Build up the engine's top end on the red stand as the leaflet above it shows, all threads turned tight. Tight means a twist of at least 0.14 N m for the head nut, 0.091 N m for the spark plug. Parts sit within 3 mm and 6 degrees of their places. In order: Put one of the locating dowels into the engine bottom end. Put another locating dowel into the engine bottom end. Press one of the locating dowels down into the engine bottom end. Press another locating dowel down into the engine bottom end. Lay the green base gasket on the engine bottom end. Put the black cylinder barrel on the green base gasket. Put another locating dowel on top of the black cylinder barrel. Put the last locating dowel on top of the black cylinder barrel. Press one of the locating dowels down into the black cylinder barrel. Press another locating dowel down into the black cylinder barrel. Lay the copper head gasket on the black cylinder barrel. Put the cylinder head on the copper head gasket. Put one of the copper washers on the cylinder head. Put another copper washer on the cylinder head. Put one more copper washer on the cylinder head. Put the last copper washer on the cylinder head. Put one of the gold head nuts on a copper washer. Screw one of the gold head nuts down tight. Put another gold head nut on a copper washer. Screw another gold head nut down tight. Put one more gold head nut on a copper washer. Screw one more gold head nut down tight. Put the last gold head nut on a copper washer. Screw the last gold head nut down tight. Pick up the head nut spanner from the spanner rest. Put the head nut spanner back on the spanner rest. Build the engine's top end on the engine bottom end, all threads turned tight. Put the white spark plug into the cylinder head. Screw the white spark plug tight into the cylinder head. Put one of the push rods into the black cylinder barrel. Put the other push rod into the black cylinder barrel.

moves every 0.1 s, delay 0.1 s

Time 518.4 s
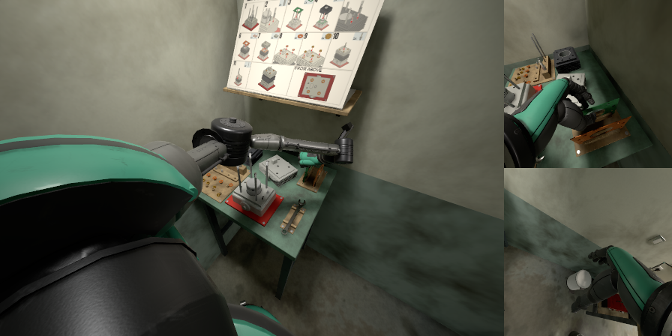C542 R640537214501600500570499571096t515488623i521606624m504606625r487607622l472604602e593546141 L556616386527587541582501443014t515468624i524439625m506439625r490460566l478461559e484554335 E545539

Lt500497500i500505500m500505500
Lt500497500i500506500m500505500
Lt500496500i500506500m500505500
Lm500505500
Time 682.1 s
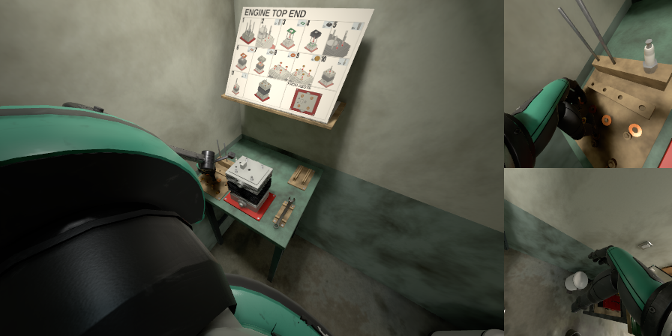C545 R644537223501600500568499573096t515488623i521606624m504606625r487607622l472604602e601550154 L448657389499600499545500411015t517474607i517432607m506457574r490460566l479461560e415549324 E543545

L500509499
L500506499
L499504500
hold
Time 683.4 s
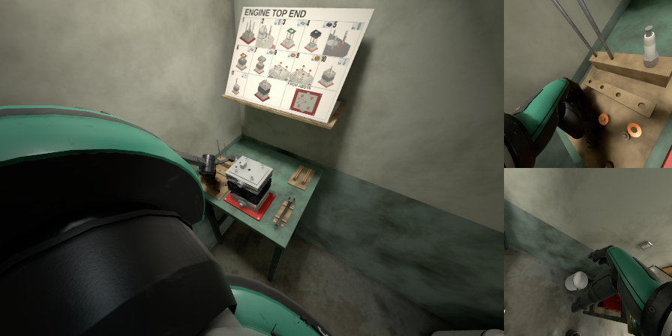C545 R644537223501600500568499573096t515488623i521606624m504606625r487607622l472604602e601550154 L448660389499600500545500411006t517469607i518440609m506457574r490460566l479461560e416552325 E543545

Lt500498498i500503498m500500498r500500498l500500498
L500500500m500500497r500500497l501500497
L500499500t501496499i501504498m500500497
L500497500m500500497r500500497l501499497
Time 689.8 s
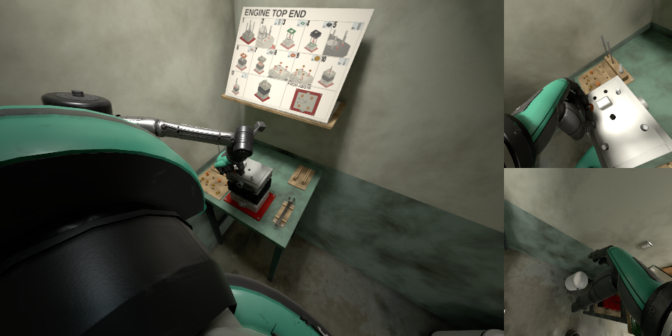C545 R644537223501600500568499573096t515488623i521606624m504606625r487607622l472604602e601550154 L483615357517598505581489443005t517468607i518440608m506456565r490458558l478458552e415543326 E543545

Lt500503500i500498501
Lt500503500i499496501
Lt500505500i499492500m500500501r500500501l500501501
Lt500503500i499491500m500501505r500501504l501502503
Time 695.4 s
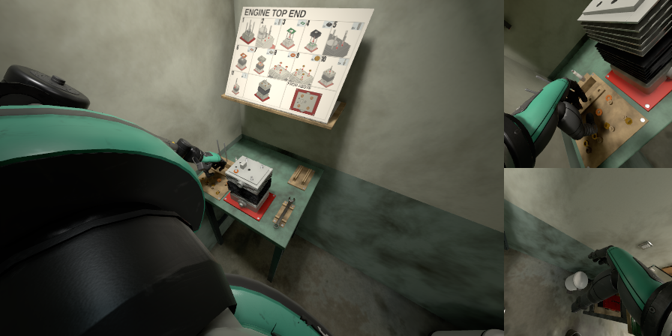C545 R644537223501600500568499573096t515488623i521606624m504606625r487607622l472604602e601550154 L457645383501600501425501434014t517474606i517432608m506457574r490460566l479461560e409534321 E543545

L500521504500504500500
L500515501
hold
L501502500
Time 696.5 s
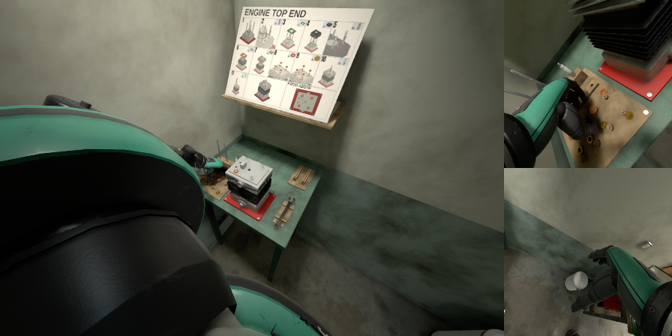C545 R644537223501600500568499573096t515488623i521606624m504606625r487607622l472604602e601550154 L457655385500600500420500440014t517474606i517432608m506457574r490460566l479461560e411545322 E543545

L500505500
L500507500500501501500
L500508500
L500508500
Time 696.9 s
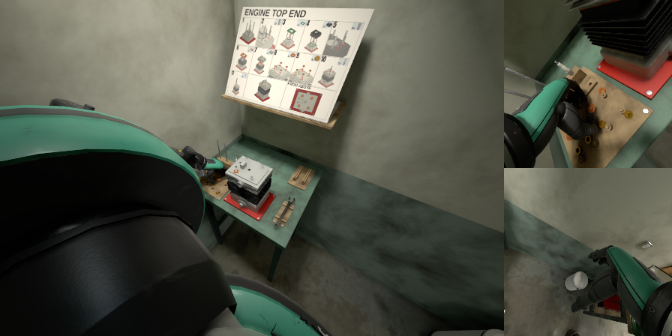C545 R644537223501600500568499573096t515488623i521606624m504606625r487607622l472604602e601550154 L457658385499600500419499441014t517474606i517432608m506457574r490460566l479461560e412547322 E543545

L500506500
L500504500
hold
hold
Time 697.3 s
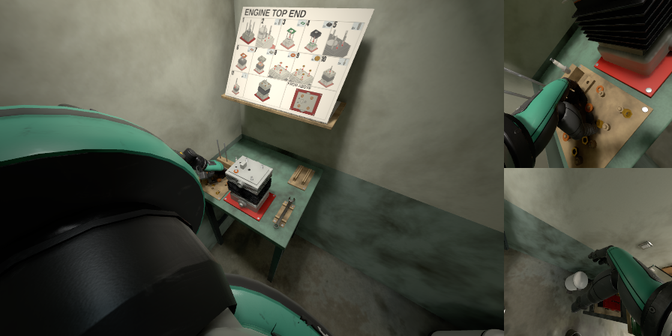C545 R644537223501600500568499573096t515488623i521606624m504606625r487607622l472604602e601550154 L457660385499600500419499441014t517474606i517432608m506457574r490460566l479461560e412549322 E543545

hold
Lt501495500i501505500
hold
Li501506500
Lt500498500i500506500
Li501506500
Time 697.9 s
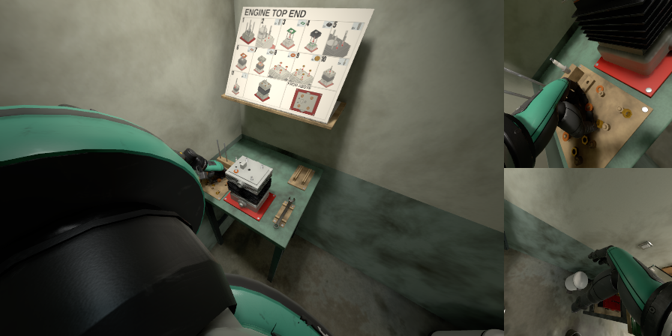C545 R644537223501600500568499573096t515488623i521606624m504606625r487607622l472604602e601550154 L457660385499600500419499441007t518469606i518437608m506457574r490460566l479461560e413549322 E543545

Lt500501500i500501499
Lt500500499i500502498m500500499r500500499l500500499
Lt500498498i500503497m500500497r500500497l500500497
Ll501500497
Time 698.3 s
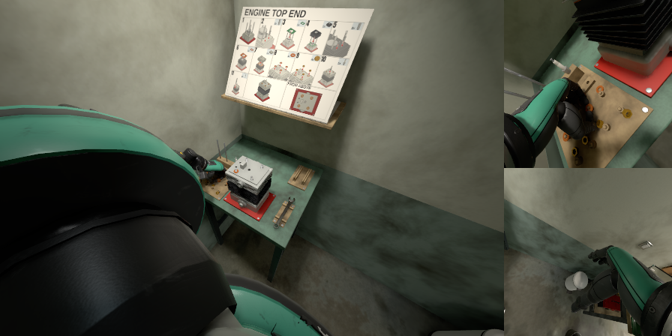C545 R644537223501600500568499573096t515488623i521606624m504606625r487607622l472604602e601550154 L457660385499600500419499441006t518470606i518440608m506457574r490460566l479461559e412549323 E543545

L500498500t500497499i501505499m500500497r500500497
L500496500m500500497r500500497l501499498
L500494500i501505498m500500497l500500498
L500493500m500500497r500500497l500500498
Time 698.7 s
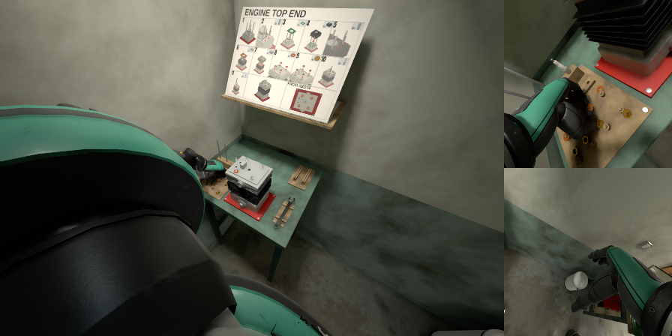C545 R644537223501600500568499573096t515488623i521606624m504606625r487607622l472604602e601550154 L457659385499600500419499441005t518468607i518441609m506456570r490460562l479461556e412548323 E543545

L500491500m500500497l500499498
L499488500
L500486500m500499498r500499498l500499499
L500486500
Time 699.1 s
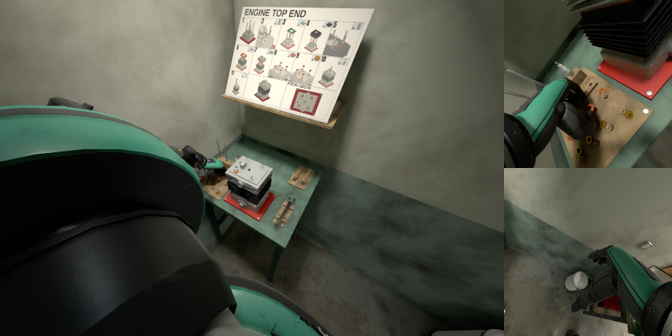C545 R644537223501600500568499573096t515488623i521606624m504606625r487607622l472604602e601550154 L457656385499600500419499441005t518468607i518441609m506456566r490460559l479460553e411545322 E543545

L500489499
L499493500m500500499r499499499l500499499
L500497500
hold
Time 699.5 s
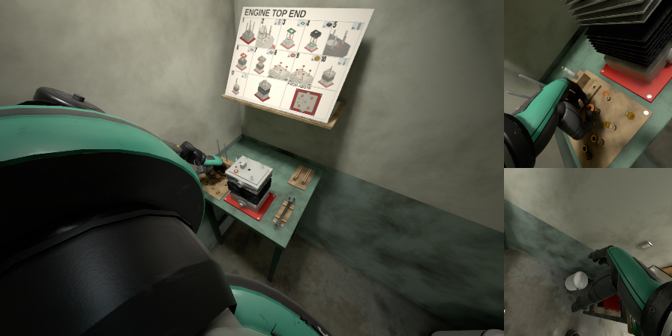C545 R644537223501600500568499573096t515488623i521606624m504606625r487607622l472604602e601550154 L457651385499600500419499441005t518468607i518441608m506455565r490459558l478459552e410541322 E543545

hold
hold
hold
L503491498500501500500
L506482497499503499500
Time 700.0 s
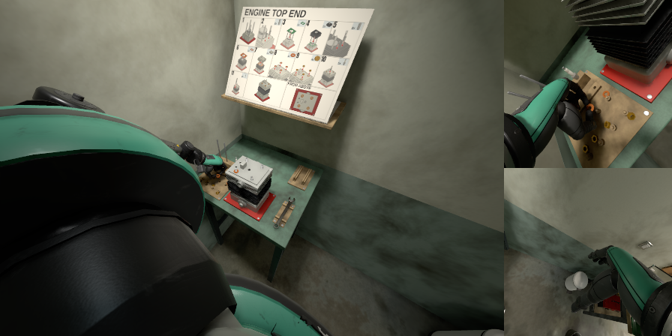C545 R644537223501600500568499573096t515488623i521606624m504606625r487607622l472604602e601550154 L457651385499600500419499441005t518468607i518441608m506456564r490458557l478458552e410541322 E543545

L511469495499505497500
L516461494498507496500
L519456494498508497500
L520457495497509497500
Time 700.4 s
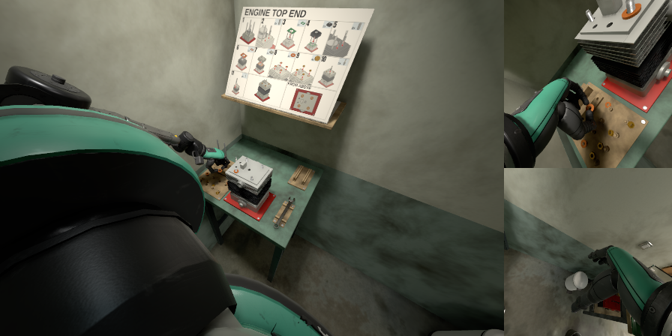C545 R644537223501600500568499573096t515488623i521606624m504606625r487607622l472604602e601550154 L462638383503600498415501447005t518468607i518441608m506456564r490458557l478458552e409533321 E543545

L522459495497510498500
L524460496497511498500
L526463495497512499500
L528467493497513500500
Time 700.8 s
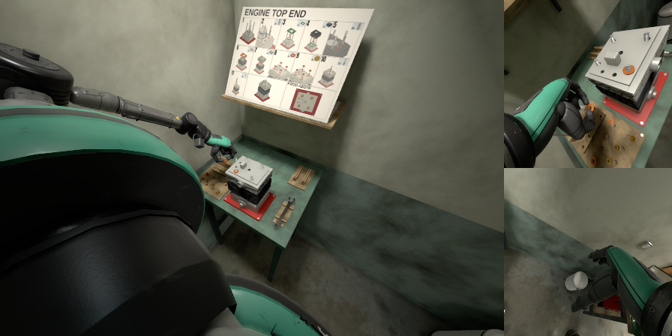C545 R644537223501600500568499573096t515488623i521606624m504606625r487607622l472604602e601550154 L472621380505600494408502460005t518468607i518441608m506456564r490458557l478458552e409525320 E543545

L530473491497513500500e502506503
L531478490496512500500
L532481489495512500500
L530485490495511499500
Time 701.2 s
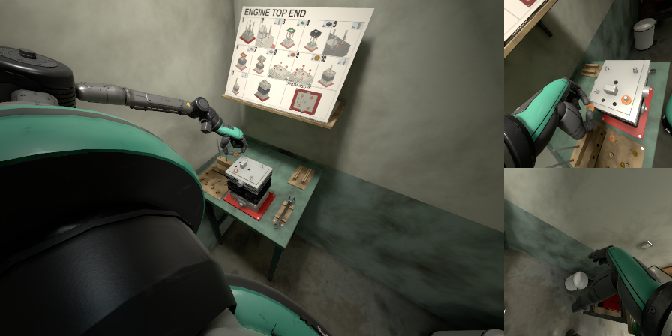C545 R644537223501600500568499573096t515488623i521606624m504606625r487607622l472604602e601550154 L484610377503599489403500477005t518468607i518441608m506456564r490458557l478458552e410526321 E543545

L525494492496508499500
L517503494497505499500
L509509497498503499500
L503510499
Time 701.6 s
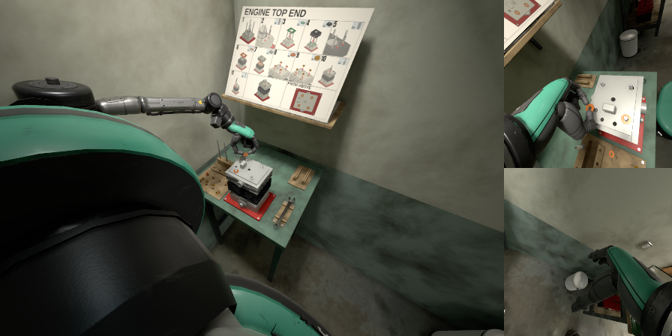C545 R644537223501600500568499573096t515488623i521606624m504606625r487607622l472604602e601550154 L493609373502599483401500488005t518468607i518441608m506456564r490458557l478458552e412537324 E543545

hold
L500502500
hold
hold
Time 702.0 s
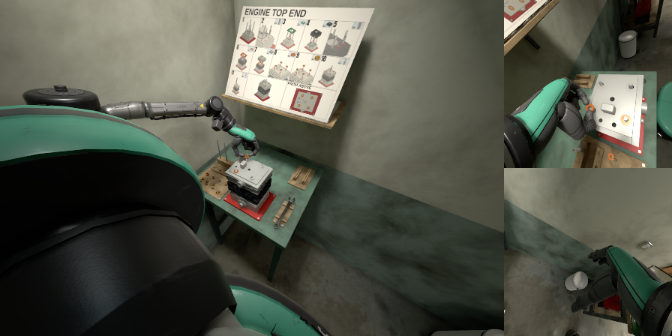C545 R644537223501600500568499573096t515488623i521606624m504606625r487607622l472604602e601550154 L494611373503598483401501488005t518468607i518441608m506456564r490458557l478458552e412540324 E543545

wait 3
L500500500
L500501500
L500503500499500500500
L499504500
L500504500
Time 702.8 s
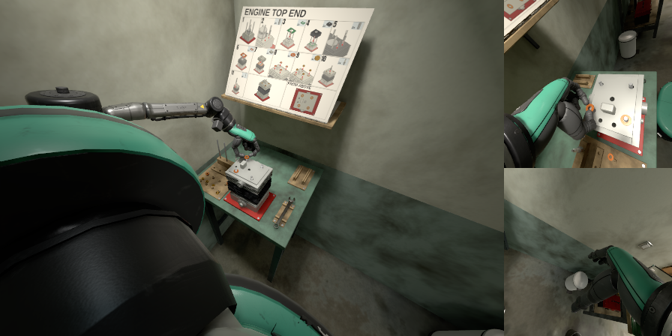C545 R644537223501600500568499573096t515488623i521606624m504606625r487607622l472604602e601550154 L494612373503598482401501488005t518468607i518441608m506456564r490458557l478458552e413541324 E543545

L500503500
L500502500
hold
L500501500
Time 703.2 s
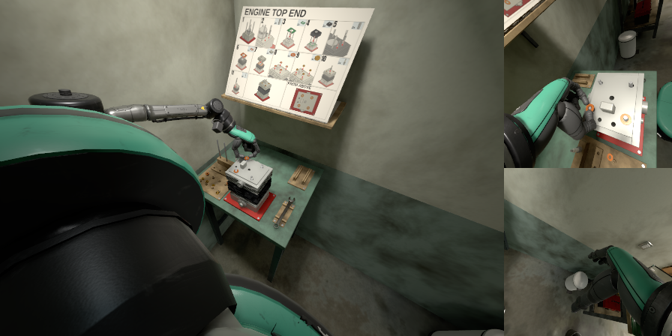C545 R644537223501600500568499573096t515488623i521606624m504606625r487607622l472604602e601550154 L494613373503598482401501488005t518468607i518441608m506456564r490458557l478458552e413542324 E543545

hold
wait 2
L500500500
L500502500
L500504500
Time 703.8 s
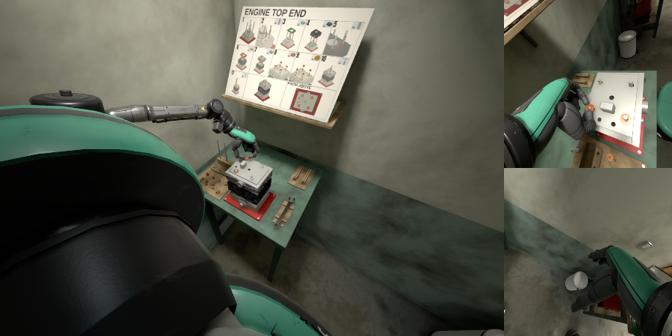C545 R644537223501600500568499573096t515488623i521606624m504606625r487607622l472604602e601550154 L494613373503598482401501488005t518468607i518441608m506456564r490458557l478458552e413542324 E543545

L500505500
L500505500
L500504500t500499499i501504498
Li500501499
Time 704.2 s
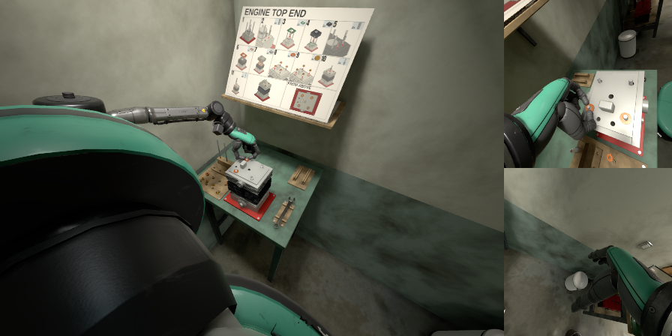C545 R644537223501600500568499573096t515488623i521606624m504606625r487607622l472604602e601550154 L494615373503598482401501488005t518468607i518441608m506456564r490458557l478458552e413543324 E543545

Lt500501500i500499500
Lt500502500i500498500
Lt500503500i500498500
Lt499506500i499493500m500501504r500501503l500502502
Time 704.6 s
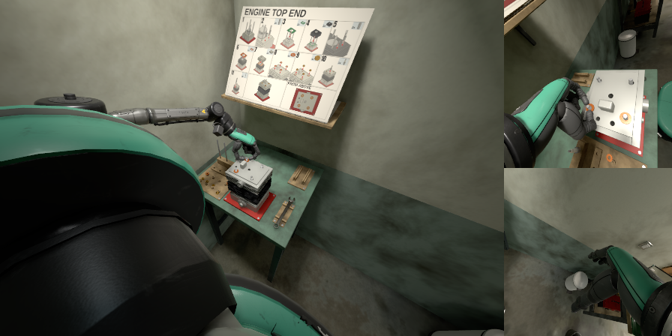C545 R644537223501600500568499573096t515488623i521606624m504606625r487607622l472604602e601550154 L494616373503598482401501488006t518469607i518440608m506456564r490458557l478458552e413544324 E543545

Lt500503500m500500506r501503503l500501503
Lt500501500m500501507r500501506l500500504
Lm500500505r500500504l500500503
L500498500m500500503r500500503l500500503
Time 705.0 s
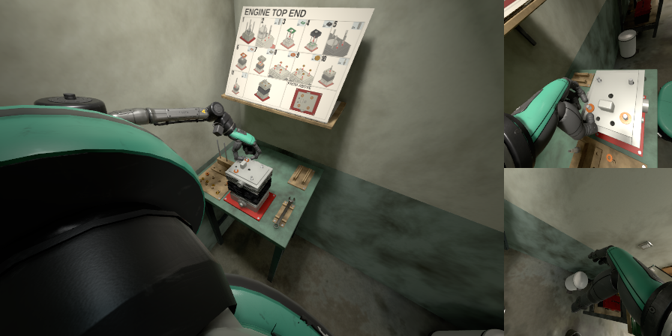C545 R644537223501600500568499573096t515488623i521606624m504606625r487607622l472604602e601550154 L494615373503598482401501488014t518473607i517433608m506456570r490461561l478459555e413544324 E543545

L500496500m500500502r500500502
L500492500i500500499r500500502
L500488500l501501502
L500484500
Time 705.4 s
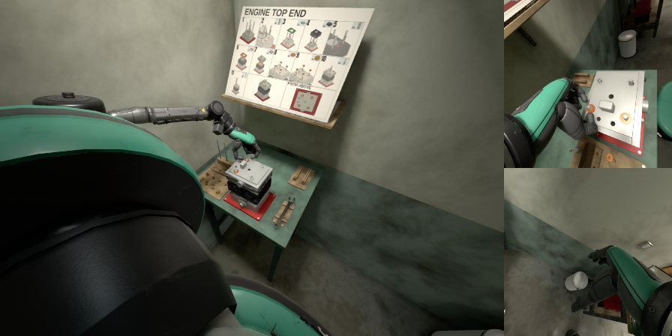C545 R644537223501600500568499573096t515488623i521606624m504606625r487607622l472604602e601550154 L494614373503598482401501488013t518473607i517433608m506457574r490460565l478459558e413543324 E543545

L500483500l501501501
L500486500
L500490500
L500494500
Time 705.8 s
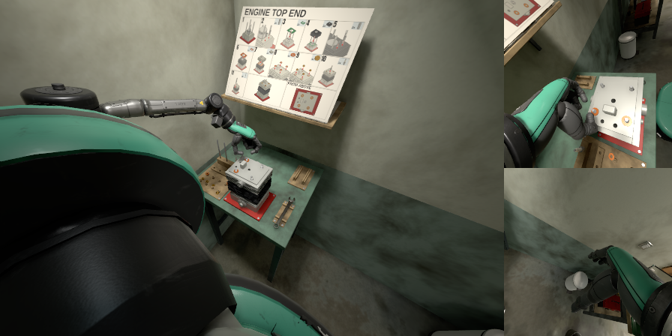C545 R644537223501600500568499573096t515488623i521606624m504606625r487607622l472604602e601550154 L494608373503598482401501488013t518473607i517433607m506457574r490460566l479461559e412539324 E543545

hold
hold
hold
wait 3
L497501500500497500500t500501500i500499500
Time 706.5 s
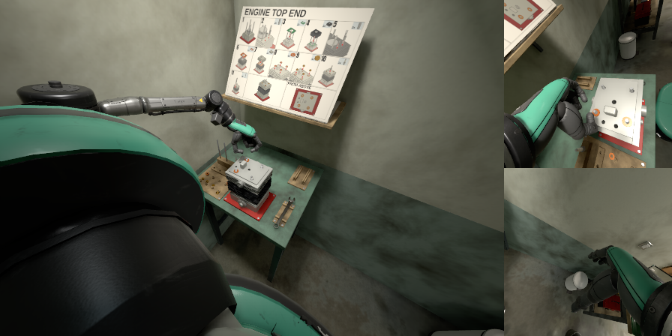C545 R644537223501600500568499573096t515488623i521606624m504606625r487607622l472604602e601550154 L494606373503598482401501488013t518473607i517433607m506457574r490460566l479461559e412538324 E543545

L494502500500493500500
L490503500499489499500
L487503500499486498500
L485504500499483498500
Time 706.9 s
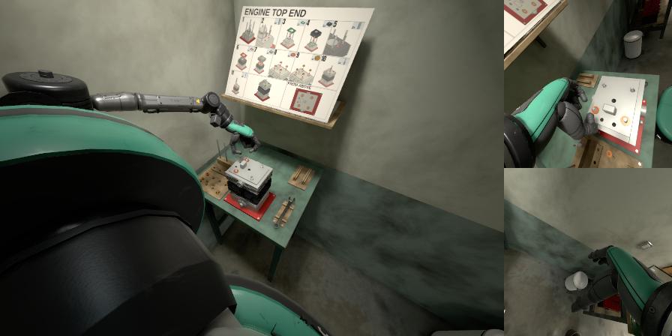C545 R644537223501600500568499573096t515488623i521606624m504606625r487607622l472604602e601550154 L492607373505598482402501480014t518474607i517432608m506457574r490460566l479461559e411532323 E543545

L484504501500482499500
L485505501500482499500
L485505501500483499500
L485506501499482499500
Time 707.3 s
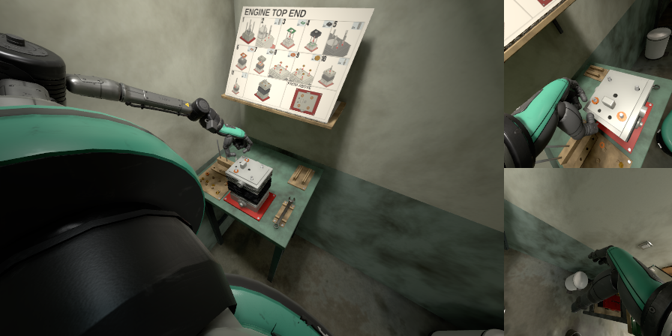C545 R644537223501600500568499573096t515488623i521606624m504606625r487607622l472604602e601550154 L486609374511598483410503456014t518474607i517432608m506457574r490460566l479461559e410520320 E543545

L484506501499482499500
L484507501500481499500
L484507501500481499500
L485507501500481499500
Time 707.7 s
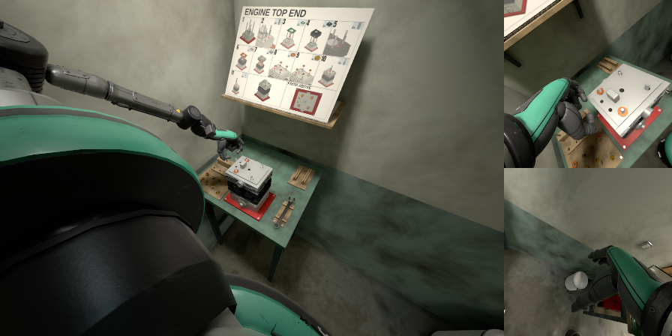C545 R644537223501600500568499573096t515488623i521606624m504606625r487607622l472604602e601550154 L479612374517598486424504435014t518474607i517432608m506457574r490460566l479461559e409514317 E543545

L485507502500481500500
L486508502500482500500
L486508502500482500500
L486508502500482500500
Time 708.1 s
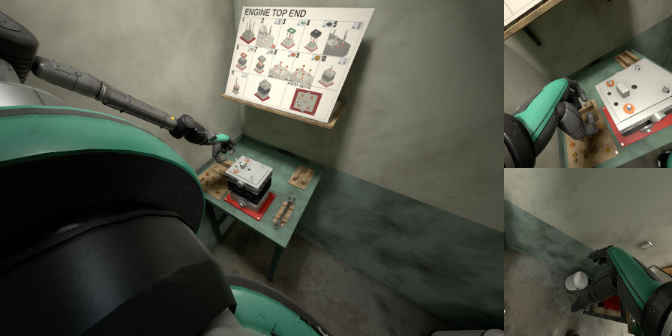C545 R644537223501600500568499573096t515488623i521606624m504606625r487607622l472604602e601550154 L473615375521597491445504417014t518474607i517432608m506457574r490460566l479461559e410509316 E543545

L486508502500482500500
L488509502500482499500
L488509503500481500500
L489509503500481500500
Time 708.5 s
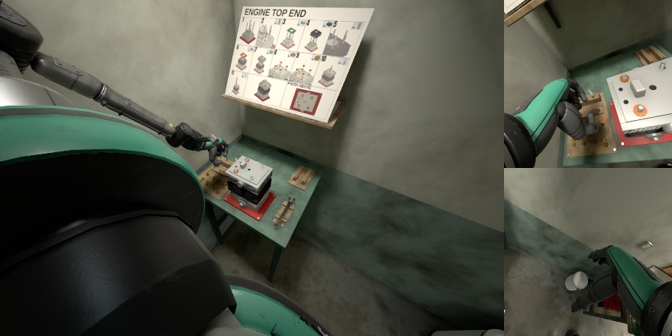C545 R644537223501600500568499573096t515488623i521606624m504606625r487607622l472604602e601550154 L468618376523597497468504405014t518474607i517432608m506457574r490460566l479461559e412507317 E543545

L489508503500481500500
L491508502500482500500
L492508502499483500500
L492508503499483500500
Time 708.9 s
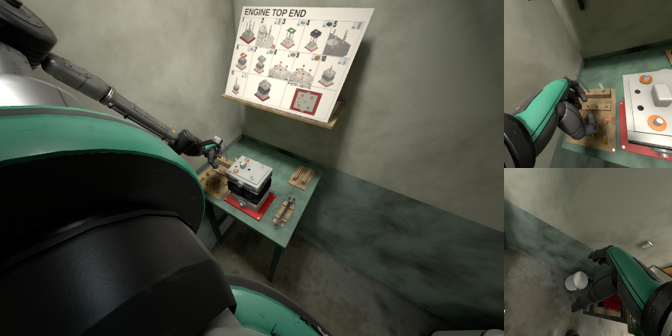C545 R644537223501600500568499573096t515488623i521606624m504606625r487607622l472604602e601550154 L463622378523597503494504400014t518474607i517432608m506457574r490460566l479461559e415507319 E543545

L492508504500483500500
L492508503500482500500
L493508503500482500500
L494508503499482500500
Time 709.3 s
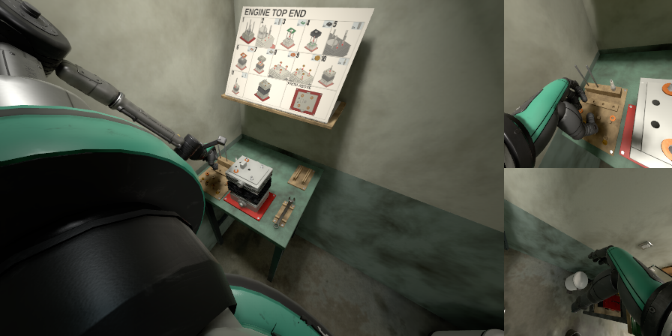C545 R644537223501600500568499573096t515488623i521606624m504606625r487607622l472604602e601550154 L460625379522597508519504402014t518474607i517432608m506457574r490460566l479461559e416510322 E543545

L494508503499483500500
L496505502500489500500
L499502501
hold
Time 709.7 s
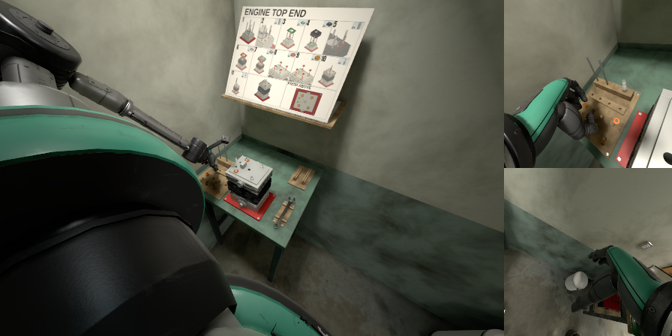C545 R644537223501600500568499573096t515488623i521606624m504606625r487607622l472604602e601550154 L458628380520597512540503408014t518474607i517432608m506457574r490460566l479461559e415515323 E543545

L501500500500500500500
hold
hold
L498503502500493500500e501505503
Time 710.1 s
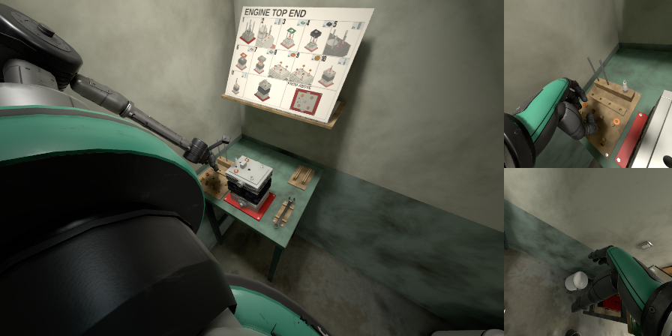C545 R644537223501600500568499573096t515488623i521606624m504606625r487607622l472604602e601550154 L458628380520597512541503409014t518474607i517432608m506457574r490460566l479461559e415515323 E543545

L496506503499485499500
L494509504499481499500
L495510504499481500500
L494509505499480500500
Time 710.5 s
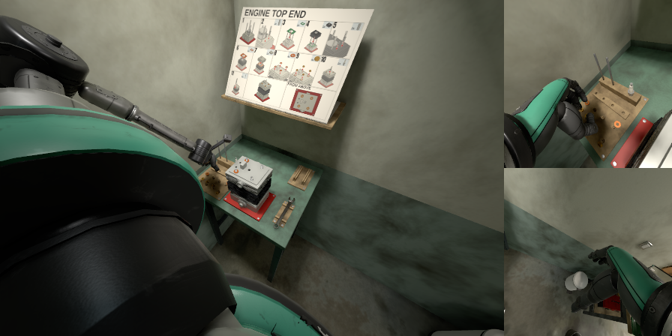C545 R644537223501600500568499573096t515488623i521606624m504606625r487607622l472604602e601550154 L456631381519597515555502417014t518474607i517432608m506457574r490460566l479461559e414520324 E543545

L494509505499480500500
L494509506500481500500
L494510506500481500500
L493509506500481500500
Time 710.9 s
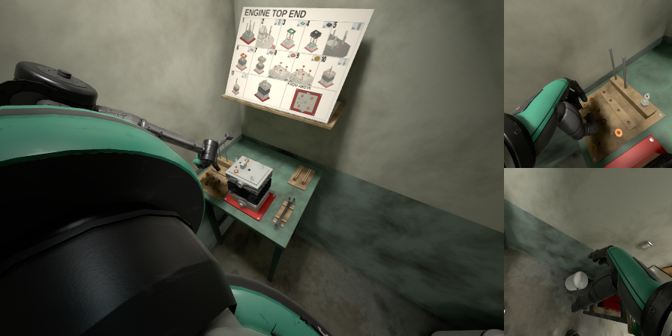C545 R644537223501600500568499573096t515488623i521606624m504606625r487607622l472604602e601550154 L454635384514597518576501435014t518474607i517432608m506457574r490460566l479461559e411534324 E543545

L493509505499482500500
L493509506499483500500
L493509506500483500500
L492509507500482500500
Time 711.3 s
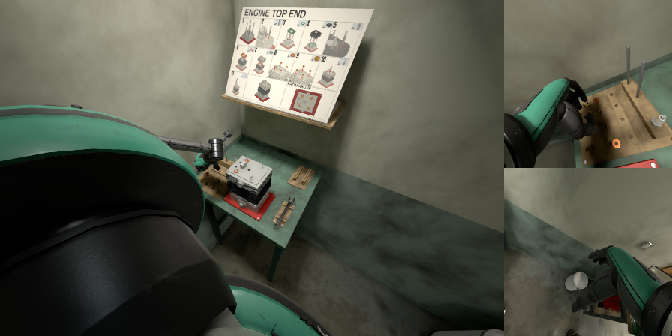C545 R644537223501600500568499573096t515488623i521606624m504606625r487607622l472604602e601550154 L451639386509598520590500457014t518474607i517432608m506457574r490460566l479461559e411549321 E543545

L492510507500482500500
L492510507499483500500
L491510508499483500500
L490509508500483500500
